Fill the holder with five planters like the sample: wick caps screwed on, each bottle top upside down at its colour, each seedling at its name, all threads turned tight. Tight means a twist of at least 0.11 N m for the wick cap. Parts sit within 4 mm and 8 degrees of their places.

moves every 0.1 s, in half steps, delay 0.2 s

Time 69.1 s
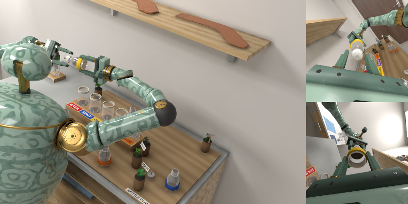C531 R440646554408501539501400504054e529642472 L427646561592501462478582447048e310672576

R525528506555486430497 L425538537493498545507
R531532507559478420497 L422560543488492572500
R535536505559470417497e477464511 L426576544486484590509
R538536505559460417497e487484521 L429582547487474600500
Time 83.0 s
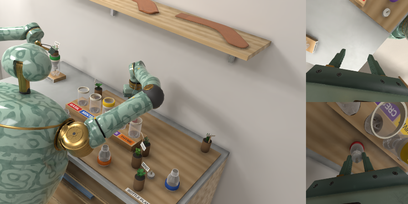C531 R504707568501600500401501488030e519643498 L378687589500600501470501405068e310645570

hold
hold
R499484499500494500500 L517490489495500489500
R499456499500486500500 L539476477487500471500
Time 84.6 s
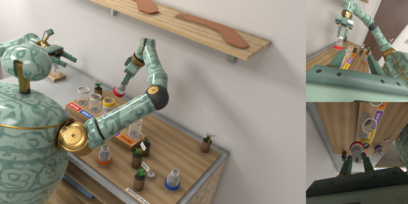C531 R488668563461590517475508403030e523637485 L429649561592512462463491408068e313671578

R443468480583426518500
R444468478587432517500
R446468477590440514500
R446468477596448512500
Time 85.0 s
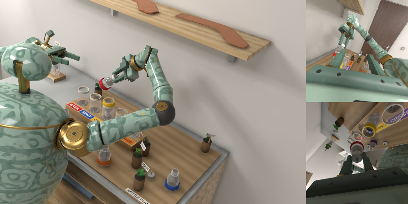C531 R476661559434569529525557422030e530648478 L432647559592501462462491408068e315674579

R446466477600456510500
R448466477604462509500e512554475
R451466477606472508500e509552478
R454468477600480508500e506552486
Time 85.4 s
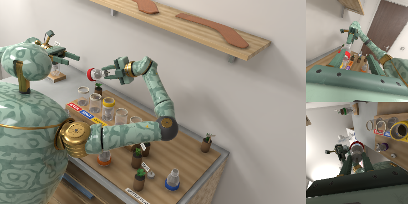C531 R463653554414535537538593500030e535663470 L432647559592501462462491408068e315674579

R462474480582490506500
R474482486559496505500
R485490492531498504500
R494496497511498503500
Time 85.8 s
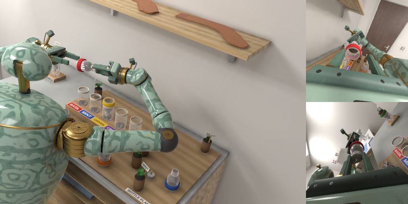C531 R455647550408507539531576557030e536670468 L432646559592501462462491408068e315674579

R499500499
hold
L501498499
L517500492
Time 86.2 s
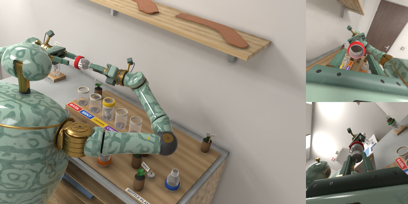C531 R453646549408500539529567568030e536673469 L432647559592501462462491408068e315674579

L534500487
L542500483
L537498484
L520500489
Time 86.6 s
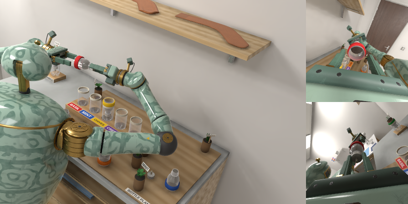C531 R453646549408500539529567568030e536673469 L435647557592501462462491408068e318673580

L506500495
hold
L499498499501502499497
L499498499501502499497
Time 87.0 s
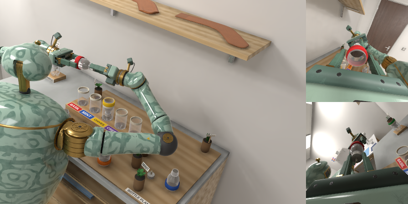C531 R453646549408500539529567568030e536673469 L441647555592501462462491408068e323671581

L500500500500500500497
L499500499
L499498499500500500497
hold
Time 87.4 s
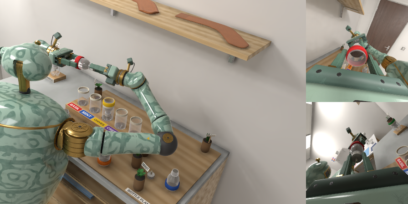C531 R453646549408500539529567568030e536673469 L441647556592501461461492408062e323672582

L499500499500500500497
L499500499
L499500499500500500497
hold
